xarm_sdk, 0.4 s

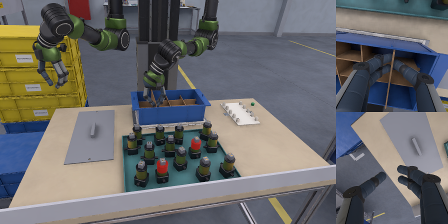R 343 -461 222, 0 0 -100, 45 89 0, 21, tips 0 -20 146, 12 18 146, -12 18 146. L 329 -74 105, 1 8 -100, 4 -100 -8, 0, tips 0 9 145, 12 -6 146, -12 -7 146. Base. Camera 1145 -202 561, -83 19 -52, 19 98 5
right.set_servo_cartesian([342.7, -460.7, 221.7, 180.0, -0.3, 153.5])
right.set_gripper_position(143)
right.move_thumb(0.0, -19.9, 145.6)
right.move_index(11.5, 18.5, 146.3)
right.move_middle(-11.5, 18.5, 146.3)
left.set_servo_cartesian([329.5, -74.0, 105.5, -175.2, -0.5, 2.3])
left.set_gripper_position(0)
left.move_thumb(0.0, 8.6, 144.9)
left.move_index(11.5, -6.1, 146.4)
left.move_middle(-11.5, -7.1, 146.0)
base.move(0.0, 0.0, 0.0)

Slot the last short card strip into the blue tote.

right.set_servo_cartesian([342.7, -460.6, 221.8, 180.0, -0.3, 153.5])
right.set_gripper_position(146)
right.move_thumb(0.0, -20.5, 144.9)
right.move_index(11.5, 18.4, 146.8)
right.move_middle(-11.5, 18.4, 146.8)
left.set_servo_cartesian([329.3, -74.3, 72.9, -175.2, -0.5, 2.3])
left.move_thumb(0.0, -2.4, 139.9)
left.move_index(11.5, 3.8, 141.9)
left.move_middle(-11.5, 1.7, 142.1)
base.move(0.0, -0.2, 0.0)
